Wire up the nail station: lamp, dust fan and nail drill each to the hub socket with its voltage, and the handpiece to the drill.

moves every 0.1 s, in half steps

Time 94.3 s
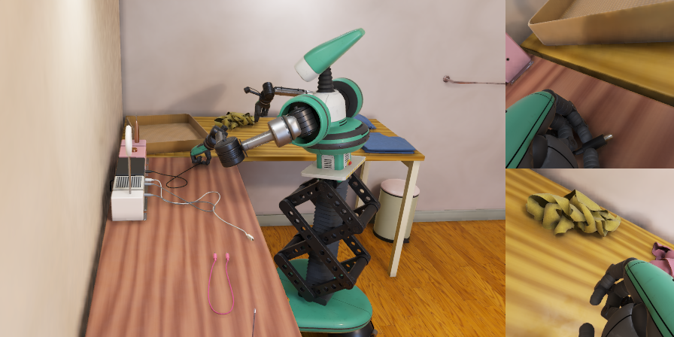C523 R513691870483598500498500600012t517528606i518566608m506544574r490540566l479539559e606652865 L452726793507598517593500464000t518465605i519444607m507456570r490460562l479461557e486668691

Lm500500497r500500497l500500498
Lm500500497l500500498
hold
Lm500500497r500499498l500499498
Lt500494498i501507497
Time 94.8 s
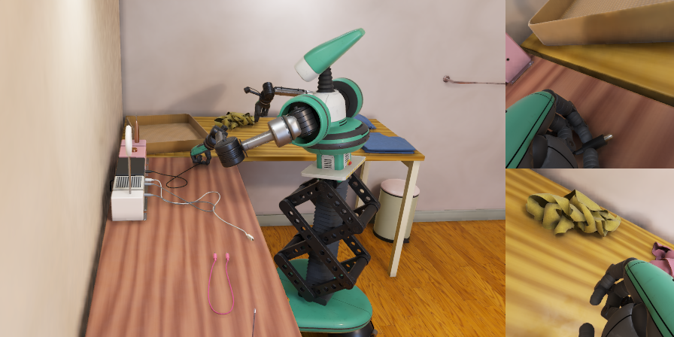C523 R514691870483598500498500600012t517528606i518566608m506544574r490540566l479539559e606652865 L452726793507598517593500464000t518465606i519444607m507456565r490460558l479460553e486668691

L500496500t501493497m500499498r500499498
L500492500t501492497i502508496m500499498r500499499l500499499
L500482500t501491496l500499499
L499474498t501494498i501506497r499499499
L498466497498492497500t501497499i500504498r499499499
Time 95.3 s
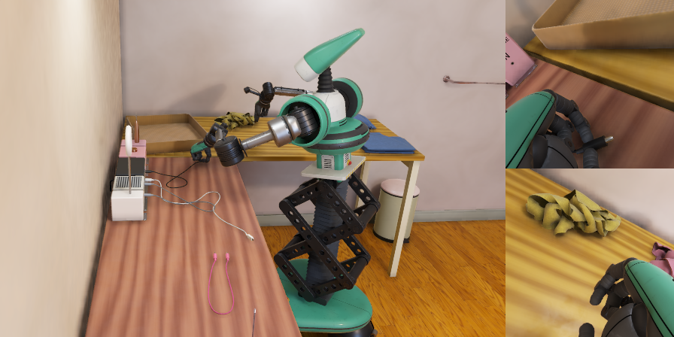C523 R513691870483598500498500600012t517528606i518566608m506544574r490540566l479539559e606652865 L452722793507598517593499464000t517465606i519444608m507455562r490458557l478459551e486667691

L496460495497480492500m500500501
L492458493497468490500r500499500e490482520
L490462490496462485500t500496498
L486464486496458485500
L485466481496458485500m500500501r500500501l500500501
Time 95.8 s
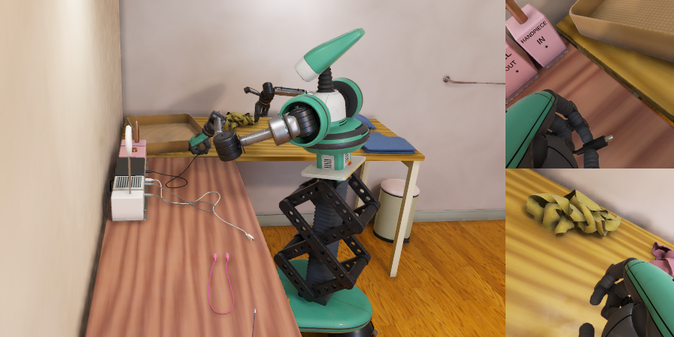C523 R513691871483598500498500600012t517528606i518566608m506544574r490540566l479539559e606652865 L450713790513598517599488495001t517466606i519444608m507455563r490457556l478459551e484664695

L480472478498458484500t501495498i501505498
L476478473499456483500t501496498i500504498r500500499l501500500
L475484471500456484500r500500499
L474490470502458486500
L472496468503458485500r500500501e498494501
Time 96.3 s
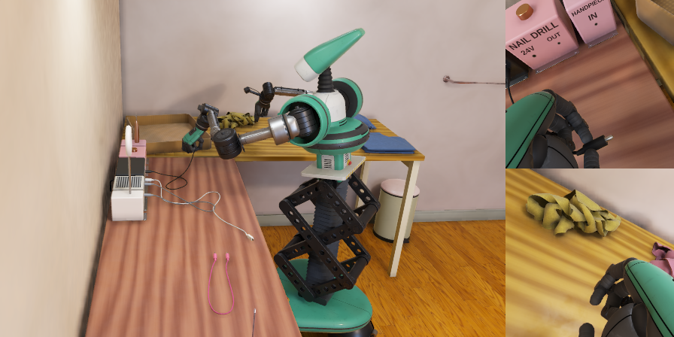C523 R513691871483598500498500600012t517528606i518566608m506544574r490540566l479539559e606652865 L443708783519595524591474532001t518466606i519444608m507455564r490458556l479459551e483662698

L471500467506458485500e499494498
L470500468507458487500e500498497
L471504467507458487500e500504497
L472508468507456487500e501504494
L472510468509458488500
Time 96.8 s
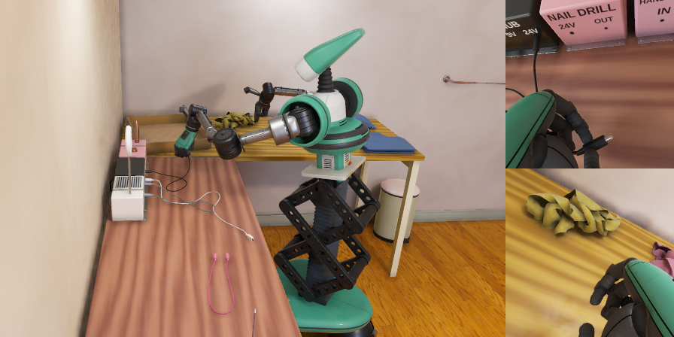C523 R513691870483598500498500600012t517528606i518566608m506544574r490540566l479539559e606652865 L436709776519591538568460562001t518466606i519444608m507455564r490458557l479459552e483662697

L474510470510458490500
L475510469511458489500
L474510470513458490500
L474512470514458492500
L473514473513456494500
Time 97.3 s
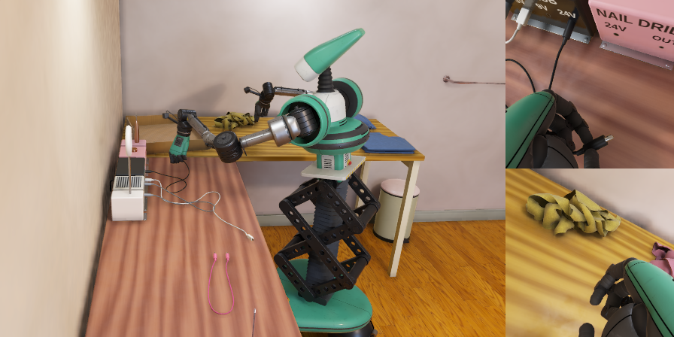C523 R513691870483598500498500600012t517528606i518566608m506544574r490540566l479539559e606652865 L428712768509584553536447577001t518466606i519444608m507455564r490458557l479459552e484664695

L473514473513456494500
L475514474515458496500
L475514474516458498500
L475516479516458498500
L476514483516458498500
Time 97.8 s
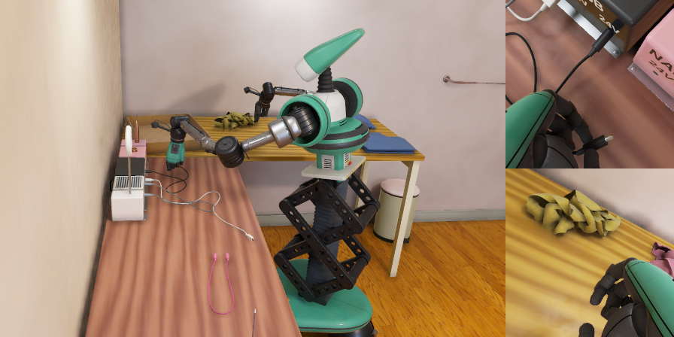C523 R513691870483598500498500600012t517528606i518566608m506544574r490540566l479539559e606652865 L421716763489576564503436577001t518466606i519444608m507455564r490458557l479459552e486668691

L482510486516460500500e504506486
L485508491512466503500
L491504495510476503500
L496504498506484501500
hold
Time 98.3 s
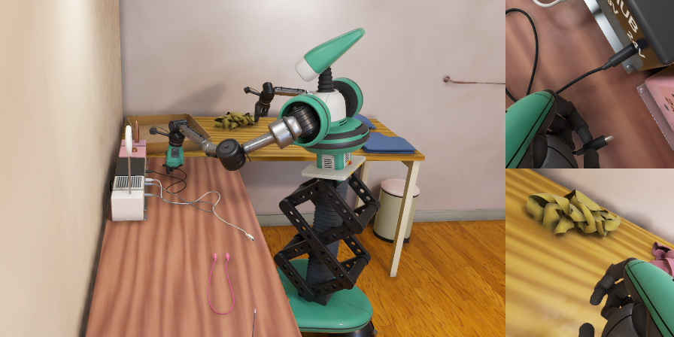C523 R513691870483598500498500600012t517528606i518566608m506544574r490540566l479539559e606652865 L417717761473570566486429569001t518466606i519444608m507455564r490458557l479459552e487670689

hold
hold
L492498499500500500500
L480500498
L469500496500498500500
L459500494
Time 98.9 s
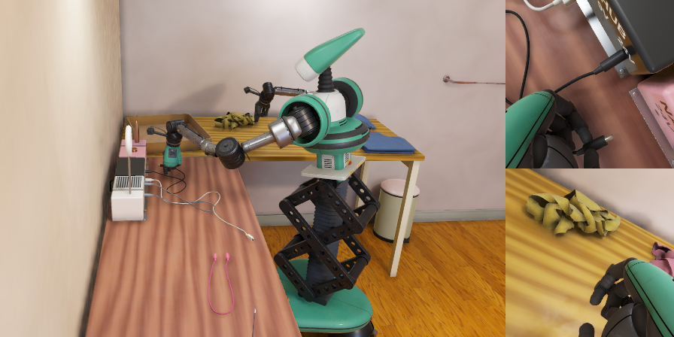C523 R514691870483598500498500600012t517528606i518566608m506544574r490540566l479539559e606652865 L414718761472570566486429569001t518466606i519444608m507455564r490458557l479459552e487669691

L457498493500498503500
L462500494500496503500i501505497
L469500496r500500499
L476498496
L485498497i501504498
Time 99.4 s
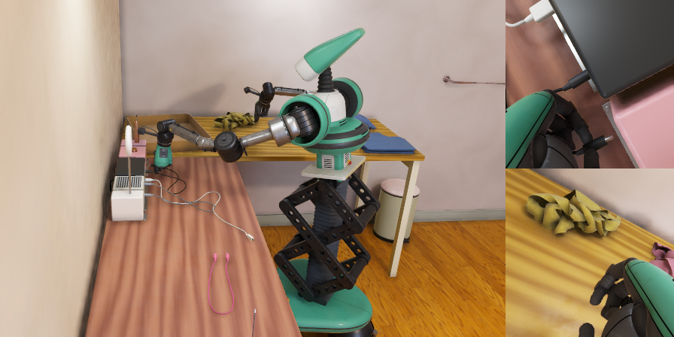C523 R513691870483598500498500600012t517528606i518566608m506544574r490540566l479539559e606652865 L404718759470570565485429569001t518466606i519444608m507455564r490458557l479459551e485665698

L490498497500498503500
L490500497
L490500497
L492498499
L494500499
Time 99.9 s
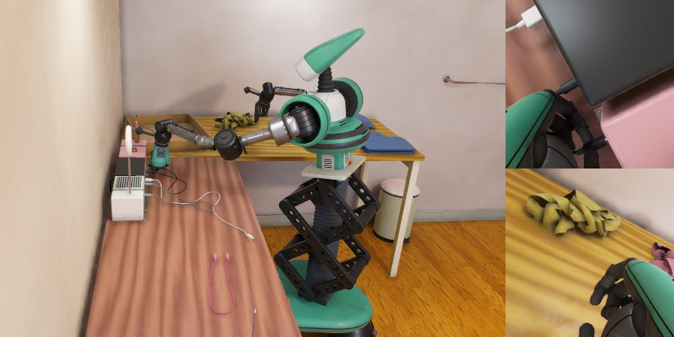C523 R513691870483598500498500600012t517528606i518566608m506544574r490540566l479539559e606652865 L402718759469570565485429569001t518466606i519444608m507455564r490458557l479459551e484664700

L496500501
L497498500
hold
Lt501495498i501505497
L499500498t501492497i501508496
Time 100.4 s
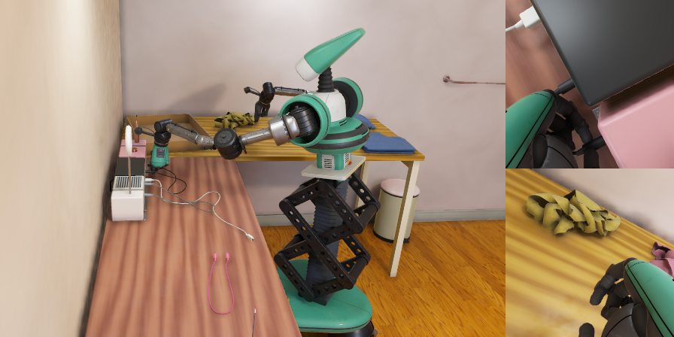C523 R514691870483598500498500600012t517528606i518566608m506544574r490540566l479539559e606652865 L401718759469570565486429569001t518466606i519444608m507455564r490458557l479459551e484664700

Lt502485492i503515491m500501501r500500501l500500501
L500500497t503476485i505522484
L498500497t505471478i507526477m499500500
L496500498502498499500t504473481i506525479m500499498r499499499l500500499
L496500498t504476484i505522482r499499498
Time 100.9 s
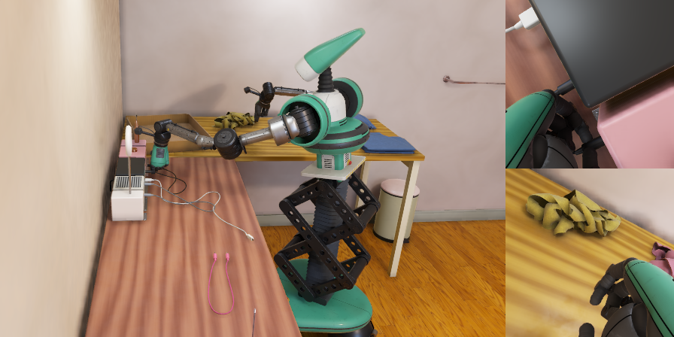C523 R514691871482598500498500600012t517528606i518566608m506544574r490540566l479539559e606652865 L401718759469570565485429569000t517464606i519445608m506455564r490458558l478459552e484664701

L493500498499496498500t505475483i506524481
L489500496499496498500t505473480i506526478
L489500496500494497500t506472479i507527476
L486500496502494499500
L486498496502494499500
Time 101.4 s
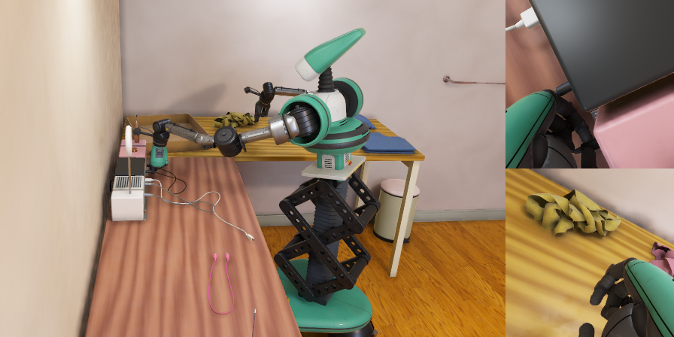C523 R514691871482598500498500600012t517528606i518566608m506544574r490540566l479539559e606652865 L400718758467570564481429568000t515463605i519444608m507455563r489457556l478459551e484662703

L482498494500494500500
L482498494500494500500
L481498492500494500500
L479498493502494499500
L481498492
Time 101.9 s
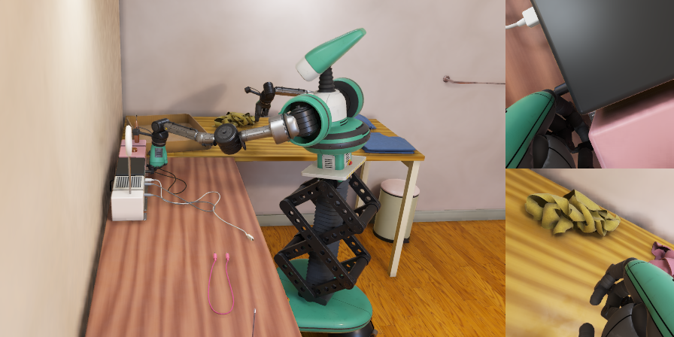C523 R514691871482598500498500600012t517528606i518566608m506544574r490540566l479539559e606652865 L398718758465570562477429567000t512462605i519444608m507455563r489457556l478459551e483660706

hold
L484498492
hold
hold
L482498494499494496500
L481496495501490492500
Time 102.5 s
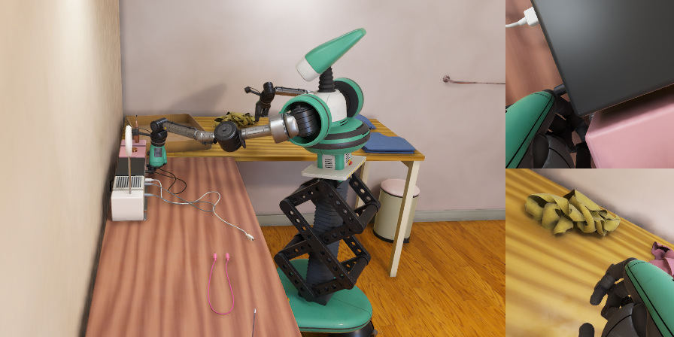C523 R514691871482598500498500600012t517528606i518566608m506544574r490540566l479539559e606652865 L398718758465571561474430566000t510461604i519444608m507455563r489457556l478459551e483659708

L482496496503490490500
L489498499503492490500
L492498496
hold
hold
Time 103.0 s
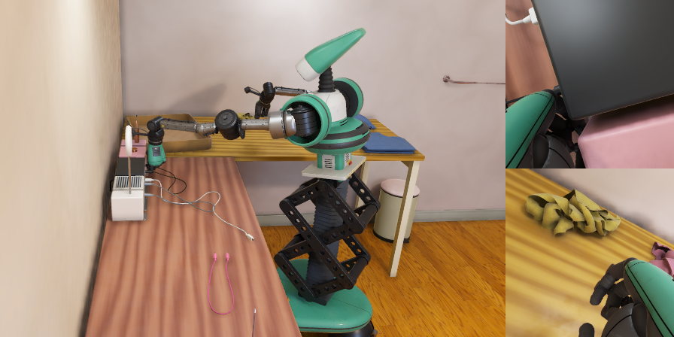C523 R514691871482598500498500600012t517528606i518566608m506544574r490540566l479539559e606652865 L397717758465572560466431564000t510461604i519444607m507455563r489457556l478459551e483650719

hold
L497500500t511478484i506525481m500500499
L506498501t510481488i505522485r500499499l500499499
L510498500500502500500t509485491i504518488m500499498r500499498
L511498501t507488494i503514492l500499499
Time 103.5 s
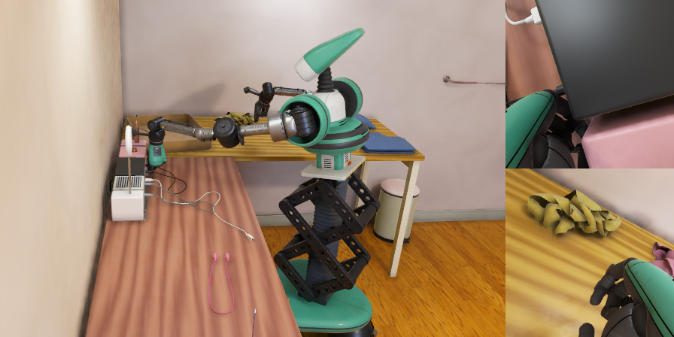C523 R513691870483598500498500600012t517528606i518566608m506544574r490540566l479539559e606652865 L397717758465572560466431564000t512462605i519445608m507455562r490456555l478458550e483656712

L511498501t506492496i502510494m500499498r500499498l500499499
L511498501t504495498i501506497m500500499
Lt500498499i500502499m500500501r500500501
L507500502t498499499i499500500r500500501l500501501
Lt498499499i500499500
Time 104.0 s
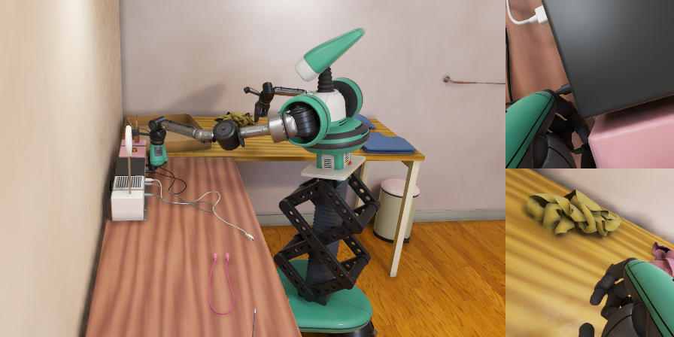C523 R513691870483598500498500600012t517528606i518566608m506544574r490540566l479539559e606652865 L399717758466572560466431564001t514465606i518444609m507454561r490456555l477457550e483658709

Lt498500499i500498500
Lt499502499i500498499
Lt500505500i499494499m500501502r500501501l501500501
Lt503507501i499493499m500501505r500501503l501502504
Lt504504501i499495500m500502509r500503507l501502506
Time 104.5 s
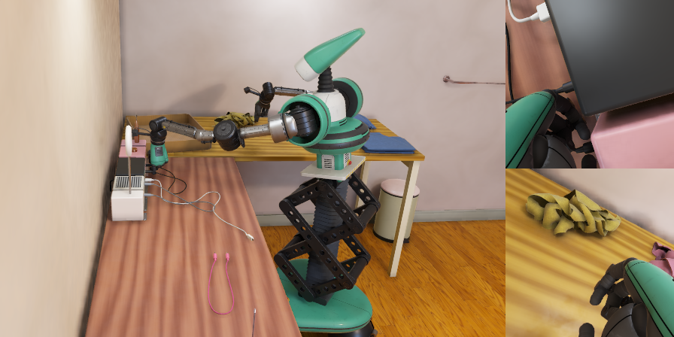C523 R514691871483598500498500600012t517528606i518566608m506544574r490540566l479539559e606652865 L399717758466572560466431564010t514471606i518437608m507455565r490457557l478459552e483658709

Lt504500500m500502507r500504505l501503505
Lm499501507r500502505l501501504
L503498500r500499503l501501503
L507498499i500501500r500499504
L513498500r500500502l500500502
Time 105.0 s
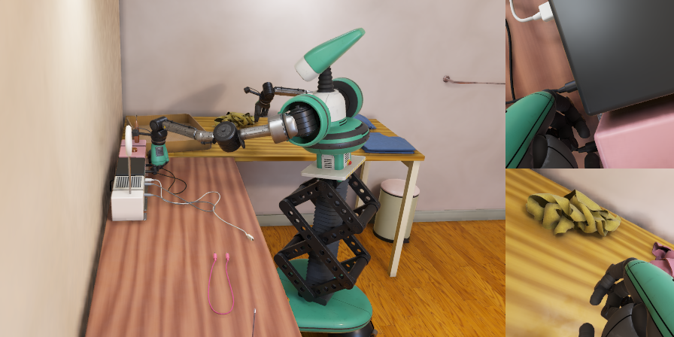C523 R513691871483598500498500600012t517528606i518566608m506544574r490540566l479539559e606652865 L400717758466572560466431564009t517470606i518436608m506457573r490459565l479461558e483659708

L518494501m500500501r500500502
L527482499r500500501
L529470492500502500500t500503501i500498500
L523470494496508498500
L515474496492516496500
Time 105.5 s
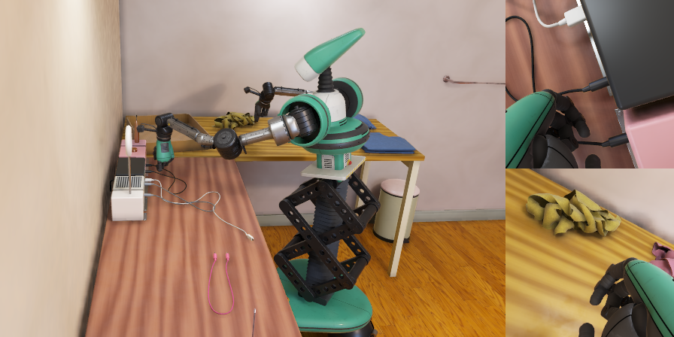C523 R513691870483598500498500600012t517528606i518566608m506544574r490540566l479539559e606652865 L406713757467573560468432565011t517472607i518435608m506457574r490459566l478461559e484663700

L512472499488524497500t500501500
L515470493483532498500
L520468490482534499500e491480489
L524470486482534499500
L525474483482534499500
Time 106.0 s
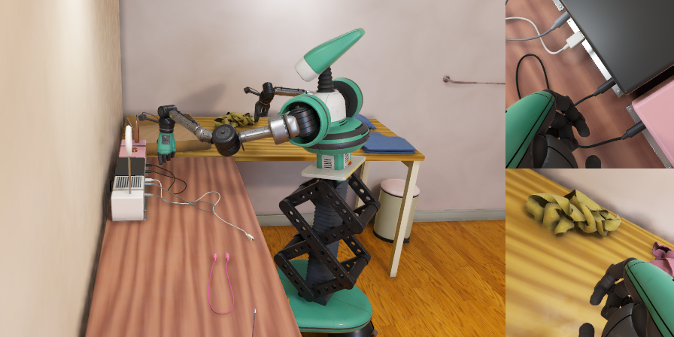C523 R513691870483598500498500600012t517528606i518566608m506544574r490540566l479539559e606652865 L411705755484582555486443581012t517472607i518434608m506457574r490459566l478461559e482659698

L526474485482536499500
L526478482481536502500
L528480481482534504500
L530482479482534504500
L530480479482534506500
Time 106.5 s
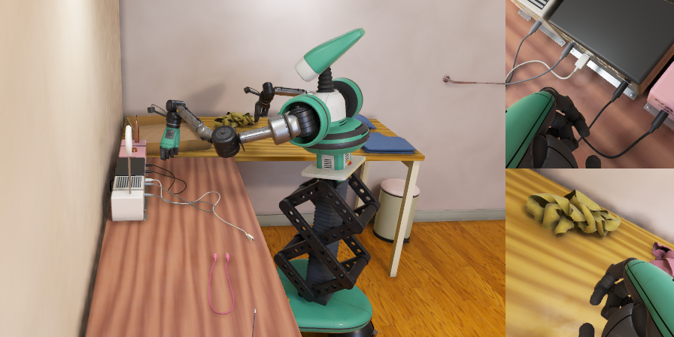C523 R513691870483598500498500600012t517528606i518566608m506544574r490540566l479539559e606652865 L419700749499590543518458589012t517472607i518434608m506457574r490459566l478461559e482658691

L530482479482534506500
L530484479483534508500
L530484479485534510500
L530484479485534510500
L531486478485534510500
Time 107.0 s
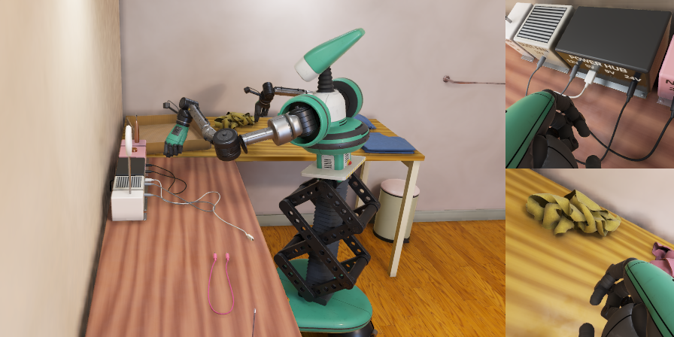C523 R513691870483598500498500600012t517528606i518566608m506544574r490540566l479539559e606652865 L427695743502596529548474584012t517472607i518434608m506457574r490459566l478461559e483657681

L531488478486534511500e510486451
L531486478487534513500
L531484478488536514500
L530488479490536513500
L528490481490534513500
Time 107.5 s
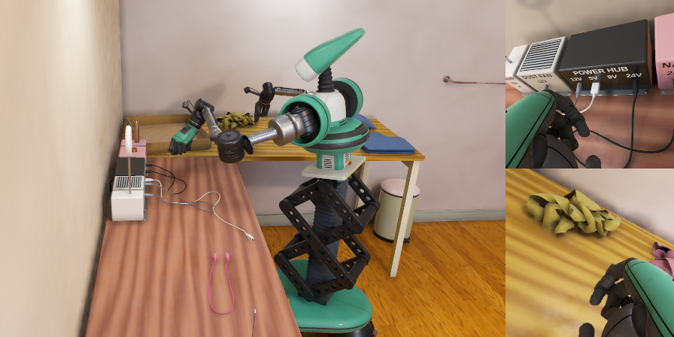C523 R514691870483598500498500600012t517528606i518566608m506544574r490540566l479539559e606652865 L435692737497598518575490566012t517472607i518434608m506457574r490459566l478461559e487654668

L523492484491530515500
L519494488493528513500
L511496491496520508500
L506496495499512506500
L503498498500506503500
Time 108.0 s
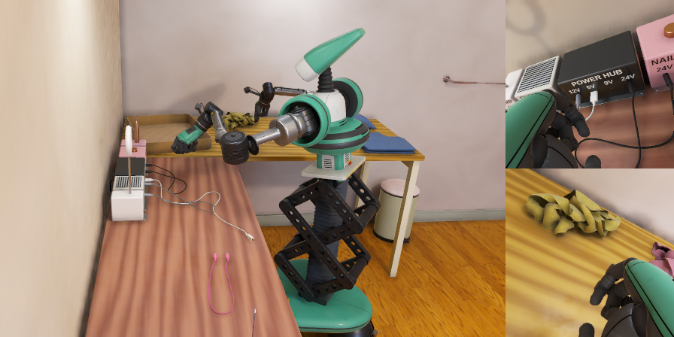C523 R514691870483598500498500600012t517528606i518566608m506544574r490540566l479539559e606652865 L438691735492598515586500551012t517472607i518434608m506457574r490459566l478461559e491652659

hold
hold
hold
B499503504
B497509510
B494517518
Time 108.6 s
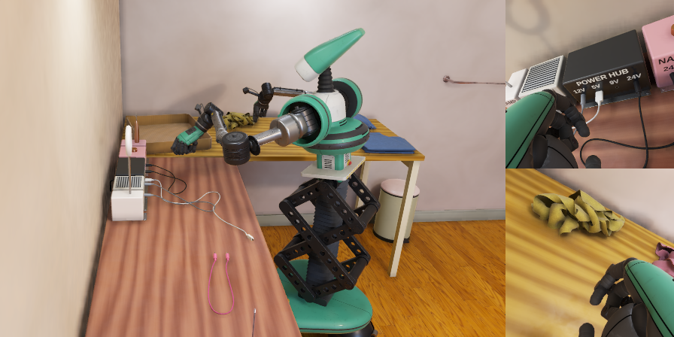C523 R511691867482598499497500600012t517528606i518566608m506544574r490540566l479539559e604652864 L438691730491599514585500552012t517472607i518434608m506457574r490459566l478461559e492652656

B491524525
B489530532
B487535538
B484540544
B482544549
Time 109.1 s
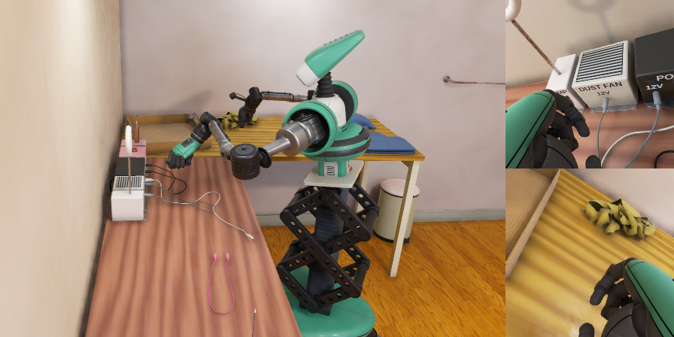C523 R492691836483598497483500599012t517528606i518566608m506544574r490540566l479539559e586652847 L438691691489599513578500563012t517472607i518434608m506457574r490459566l478461559e500652627

B481548552
B480550555
B479552558
B478553559
B479553559
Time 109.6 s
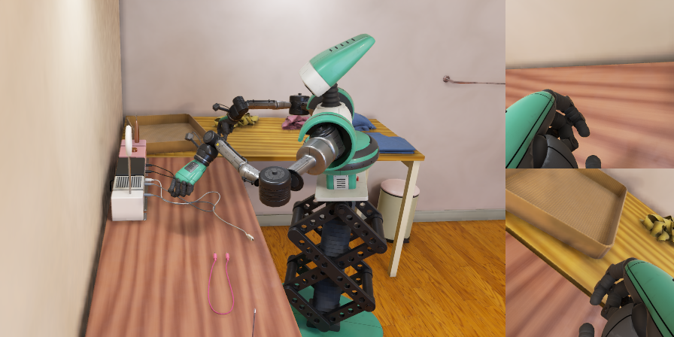C523 R472691785484598494463500593012t517528606i518566608m506544574r490540566l479539559e562652815 L449691631487599511563500577012t517472607i518434608m506457574r490459566l478461559e523652583

B479552557
B480550556
B481548552
B483544549
B484540544
